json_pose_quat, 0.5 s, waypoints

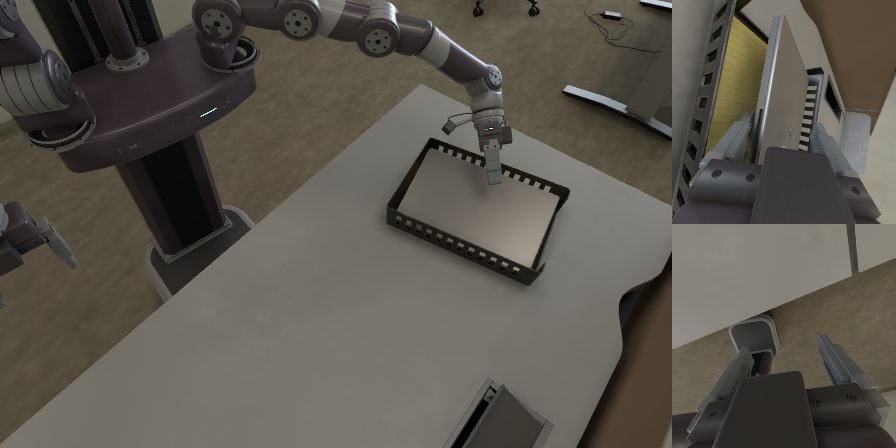R 371 -331 266, 0 0 -100, 0 -100 0, 94. L 597 513 84, 70 -43 -57, 24 -61 76, 81. Camera 907 -196 859, -46 37 -81, 63 78 0
{"right": {"position": [0.371, -0.331, 0.266], "rotation": [0.000, 1.000, 0.001, 0.002], "gripper": 0.094}, "left": {"position": [0.597, 0.513, 0.084], "rotation": [0.351, 0.843, 0.270, 0.305], "gripper": 0.081}}

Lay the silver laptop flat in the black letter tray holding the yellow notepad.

{"left": {"position": [0.596, 0.516, 0.066], "rotation": [0.266, 0.882, 0.255, 0.295], "gripper": 0.084}}
